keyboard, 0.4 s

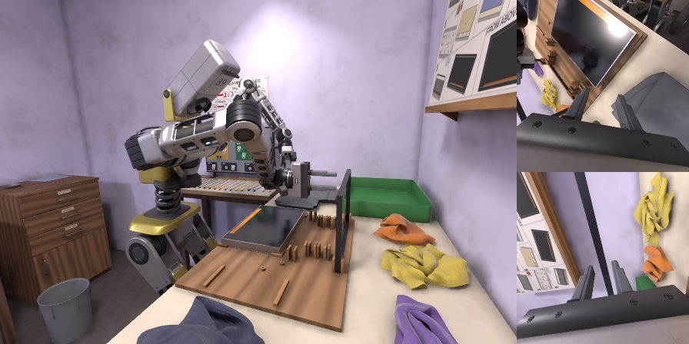R 220 191 753, 92 0 -39, 0 100 0, 32. L 122 243 1084, 1 81 -58, -1 58 81, 48. Base. Camera 401, -1 20 98, 100 4 0

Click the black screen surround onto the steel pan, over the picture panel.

R> d6 s2
